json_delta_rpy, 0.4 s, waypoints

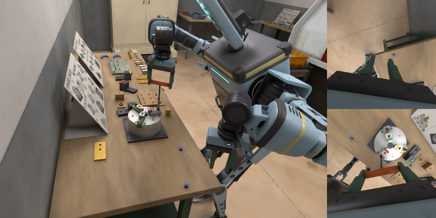R 450 -28 243, 0 0 -100, 83 -55 0, 89. L 383 428 182, 0 0 -100, 87 -49 0, 36. Base. Camera 714 813 661, -28 -80 -53, -96 28 8

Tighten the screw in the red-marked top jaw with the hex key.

{"right": {"position": {"x": -1.0, "y": 0.9, "z": 2.3}, "rotation": {"roll": -0.1, "pitch": 0.4, "yaw": 51.7}, "grip": 0.72}, "left": {"position": {"x": -0.2, "y": 0.2, "z": -0.1}}}
